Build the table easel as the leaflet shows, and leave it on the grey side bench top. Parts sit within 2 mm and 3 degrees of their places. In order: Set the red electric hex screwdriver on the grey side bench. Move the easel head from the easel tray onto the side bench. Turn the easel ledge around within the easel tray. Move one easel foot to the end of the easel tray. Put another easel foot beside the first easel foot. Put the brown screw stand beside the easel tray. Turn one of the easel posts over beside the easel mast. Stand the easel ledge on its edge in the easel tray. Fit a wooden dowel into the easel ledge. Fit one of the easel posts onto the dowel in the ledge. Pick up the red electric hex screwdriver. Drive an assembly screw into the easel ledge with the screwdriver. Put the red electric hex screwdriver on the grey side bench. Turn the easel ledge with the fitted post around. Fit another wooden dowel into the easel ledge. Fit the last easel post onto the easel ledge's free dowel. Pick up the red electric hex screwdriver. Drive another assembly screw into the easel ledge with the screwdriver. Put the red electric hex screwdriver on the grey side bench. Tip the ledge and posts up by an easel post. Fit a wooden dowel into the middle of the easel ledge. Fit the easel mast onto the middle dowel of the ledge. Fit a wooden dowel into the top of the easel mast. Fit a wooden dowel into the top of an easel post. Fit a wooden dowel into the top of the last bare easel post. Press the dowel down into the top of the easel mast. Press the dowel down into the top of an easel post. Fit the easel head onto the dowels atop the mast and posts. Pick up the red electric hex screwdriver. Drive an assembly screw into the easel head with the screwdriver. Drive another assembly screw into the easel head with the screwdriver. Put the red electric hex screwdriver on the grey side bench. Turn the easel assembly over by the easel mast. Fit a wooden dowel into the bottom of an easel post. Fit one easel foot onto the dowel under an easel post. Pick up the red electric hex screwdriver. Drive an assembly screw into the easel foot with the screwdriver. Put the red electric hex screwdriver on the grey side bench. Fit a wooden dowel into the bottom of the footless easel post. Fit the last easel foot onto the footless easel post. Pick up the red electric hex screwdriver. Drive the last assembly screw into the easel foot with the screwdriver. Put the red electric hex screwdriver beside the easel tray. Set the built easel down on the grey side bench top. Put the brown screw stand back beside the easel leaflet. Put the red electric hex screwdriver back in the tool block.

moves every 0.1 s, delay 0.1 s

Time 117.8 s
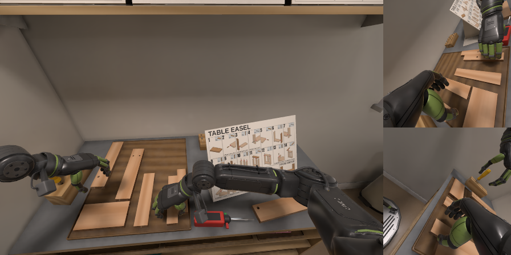C538 R480643309497600500400497492051t515514625i521580626m504580626r487581622l472582609e581597305 L419615324500600503441503420060t515490625i521416625m504416625r488415622l472413609e367555240 E487538

R501499499
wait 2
R502507499e501500500
R503515498
R502518499
R502518499
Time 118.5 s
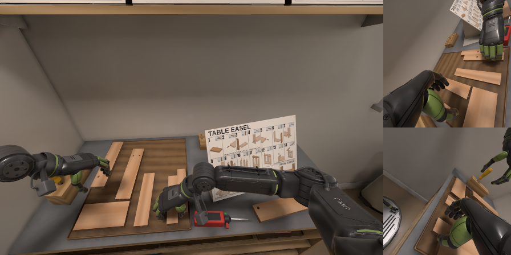C538 R481647309498600500400498492051t515514625i521580626m504580626r487581622l472582609e581598304 L419615324500600503441503420060t515490625i521416625m504416625r488415622l472413609e367555240 E487538

R501515499
R501512499
R501508499
R501504499
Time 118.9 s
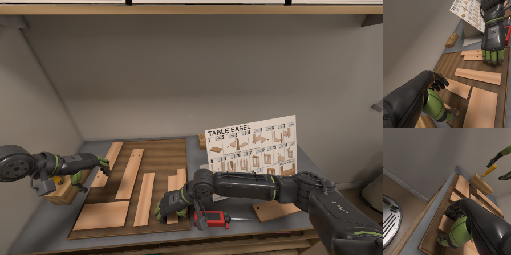C538 R481653309497600499400497492051t515514625i521580626m504580626r487581622l472582609e581600302 L419615324500600504441503420060t515490625i521416625m504416625r488415622l472413609e367555240 E487538

R501502499
hold
Rt500505500i500495500m500495500r500495500l500496500
hold
Rt500505500i500494500m500494500r500495500l500496500
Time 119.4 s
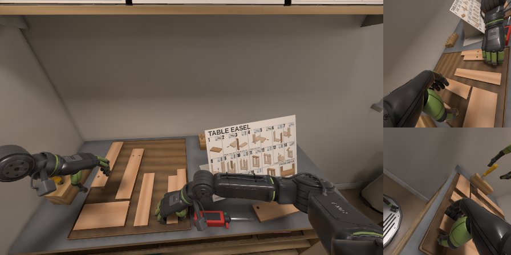C538 R480654309498600500400498492048t515514625i521577626m504577626r487578622l472580609e580600303 L419615324500600504441503419060t515490625i521416625m504416625r488415622l472413609e367555240 E487538

Rt500505500i500494500m500494500r500494500l500495500
Rt500505500i500494500m500494500r500494500
Ri500494500m500497500r500494500l500495500
Rt500501500i500494500m500501500r500494500l500495500
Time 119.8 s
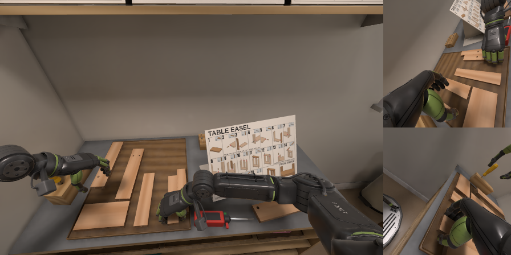C538 R480654309498600500400498492040t515515625i521570626m504570626r488571622l472574609e580600303 L419615324500600503441503420060t515490625i521416625m504416625r488415622l472413609e367555240 E487538

Ri500494500r500497500l500495500
Rt501512498i500494498m500496498r500497499l500493500
Rt502527494i500488495m500491497r500495498
Rt504541487i499481492m501488496r500494498
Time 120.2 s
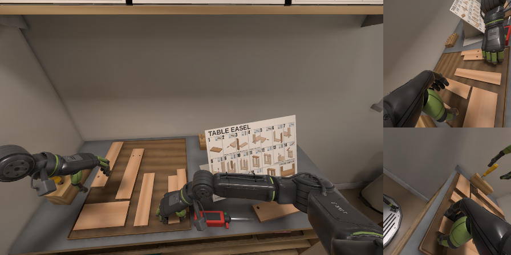C538 R480654309498600500400498492037t515515624i521566626m504568625r487568622l472567609e580600303 L419615324500600503441503420060t515490625i521416625m504416625r488415622l472413609e367555240 E487538

R502501499t504543485i499479492m501490497r501493498
Rt504543485i499477492m500489497l500498500
hold
Rm500488496
hold
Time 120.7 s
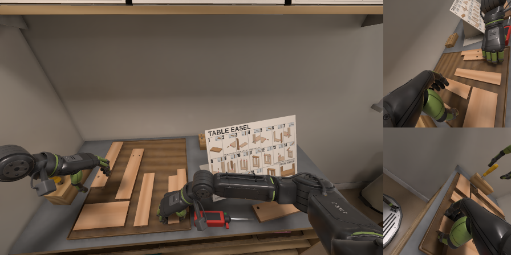C538 R480654309498600500400498492034t515518624i521566625m504567625r488568622l473563609e580600302 L419615324500600504441503420060t515490625i521416625m504416625r488415622l472413609e367555240 E487538

hold
R496501498
R490501498
R487501497
R487501497
